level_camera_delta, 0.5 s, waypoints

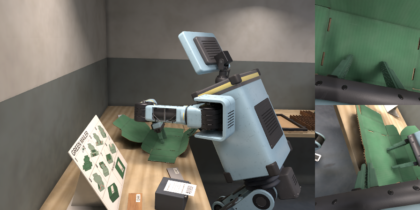R 220 580 1514, -63 61 -49, -74 -65 15, 3. L 55 613 1505, 35 93 -8, -22 0 -98, 70. Base. Camera 631, 1 25 97, 100 -3 0

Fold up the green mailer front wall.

R483494506499499498525 L499511499500500500499 B500500500
